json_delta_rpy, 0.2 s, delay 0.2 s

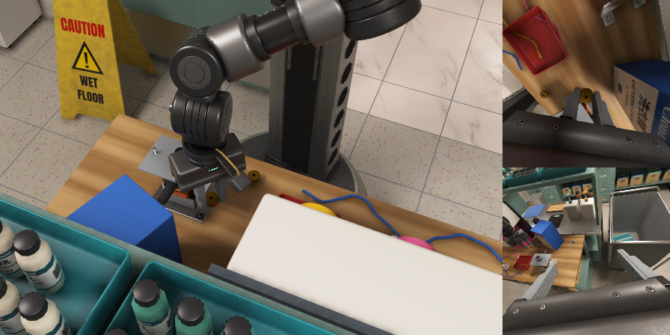R 442 -373 428, 74 34 -58, 42 -91 -1, 110. L 582 166 149, 0 0 -100, 84 -54 0, 23. Camera 1029 536 972, -51 -33 -79, -54 84 -1

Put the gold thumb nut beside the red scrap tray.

{"right": {"position": {"x": 0.1, "y": 0.0, "z": 0.0}}, "left": {"position": {"x": 5.7, "y": 17.1, "z": -38.4}, "rotation": {"roll": 0.0, "pitch": 0.2, "yaw": -20.7}, "grip": 0.16}}
